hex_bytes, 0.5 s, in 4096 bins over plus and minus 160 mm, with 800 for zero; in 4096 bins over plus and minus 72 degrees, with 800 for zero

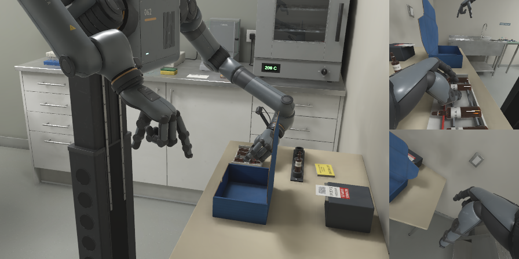R -65 332 787, 0 100 0, 90 0 -44, 71, tips 17 -13 122, 29 105 124, 6 44 75, -13 40 67. L 190 590 1315, -67 72 -17, 0 22 98, 12, tips 17 -26 123, 25 -64 125, 6 -45 64, -13 -42 57. Base. Camera 613, 0 35 94, 100 -1 0

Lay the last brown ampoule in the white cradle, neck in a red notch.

80080080080080080044280080080080080080080080080080080080094676462D80D788827D108157EF8028047C67FF80080786080180285B800800800
